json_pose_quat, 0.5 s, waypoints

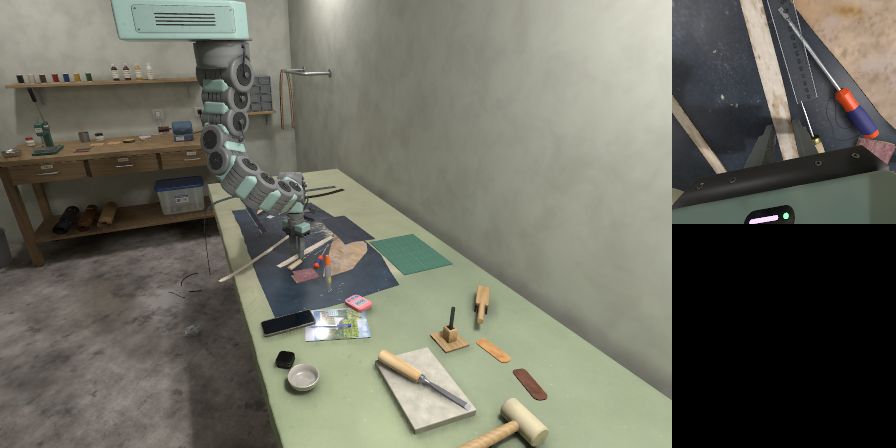R 328 127 14, 0 0 -100, 51 -86 0, 30. Base. Camera -31 -1255 775, 33 85 -41, 93 -36 -1
{"arm": {"position": [0.328, 0.127, 0.014], "rotation": [0.000, -0.965, -0.264, 0.002], "gripper": 0.030}, "base": [0.000, 0.000, 0.000]}

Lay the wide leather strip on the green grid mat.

{"arm": {"position": [0.318, 0.139, 0.047], "rotation": [0.001, -0.952, -0.307, 0.002], "gripper": 0.027}}
